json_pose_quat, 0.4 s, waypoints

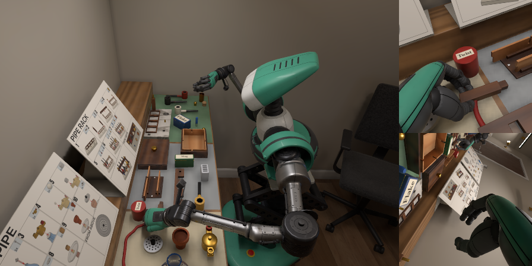R 417 -380 220, 97 4 -24, -3 100 5, 32, tips 15 23 124, 23 70 125, 7 70 125, -10 40 66, -21 39 60. L 555 322 18, -1 -42 -91, -100 3 0, 14, tips 15 -32 124, 25 -60 125, 6 -61 125, -10 -41 58, -21 -40 53. Base. Camera 452 928 867, -4 -81 -59, -100 2 5
{"right": {"position": [0.417, -0.380, 0.220], "rotation": [0.614, 0.003, 0.789, 0.030], "gripper": 0.032, "thumb": [0.015, 0.023, 0.124], "index": [0.023, 0.070, 0.125], "middle": [0.007, 0.070, 0.125], "ring": [-0.010, 0.040, 0.066], "little": [-0.021, 0.039, 0.060]}, "left": {"position": [0.555, 0.322, 0.018], "rotation": [0.153, 0.678, -0.703, 0.151], "gripper": 0.014, "thumb": [0.015, -0.032, 0.124], "index": [0.025, -0.060, 0.125], "middle": [0.006, -0.061, 0.125], "ring": [-0.010, -0.041, 0.058], "little": [-0.021, -0.040, 0.053]}, "base": [0.000, 0.000, 0.000]}

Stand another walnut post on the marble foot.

{"right": {"rotation": [0.614, 0.004, 0.789, 0.027], "gripper": 0.031, "ring": [-0.010, 0.041, 0.065]}, "left": {"position": [0.558, 0.314, 0.064], "rotation": [0.152, 0.681, -0.701, 0.147], "gripper": 0.000, "thumb": [0.017, -0.049, 0.118], "index": [0.022, -0.051, 0.122], "middle": [0.005, -0.052, 0.122], "ring": [-0.010, -0.042, 0.056], "little": [-0.021, -0.041, 0.051]}}
